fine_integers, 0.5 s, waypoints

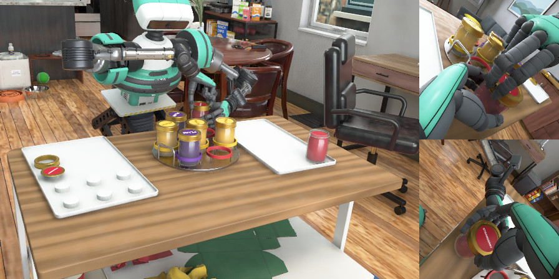R 421 -1 101, 1 1 -100, -1 100 1, 65, tips 15 7 124, 24 87 126, 6 87 125, -10 41 57, -22 41 51. L 421 1 53, -33 -91 -25, -94 34 -2, 59, tips 15 -10 124, 21 -83 126, 4 -84 125, -13 -84 121, -27 -79 109. Base. Camera 1612 -965 580, -70 60 -37, 63 77 6
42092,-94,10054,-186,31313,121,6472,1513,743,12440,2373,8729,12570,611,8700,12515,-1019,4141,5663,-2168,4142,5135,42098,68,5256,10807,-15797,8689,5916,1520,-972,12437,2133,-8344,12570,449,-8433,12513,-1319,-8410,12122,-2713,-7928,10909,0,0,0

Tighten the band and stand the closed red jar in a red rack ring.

42080,15,9957,13608,28185,131,4965,1702,3105,12161,2249,7748,12562,536,7505,12317,-1007,4293,5595,-2098,4060,5189,42082,150,4985,10838,-15741,8645,4451,1610,-5054,11438,2064,-6008,12228,522,-7003,12218,-1241,-7767,12068,-2835,-7908,10915,7,-3,-1
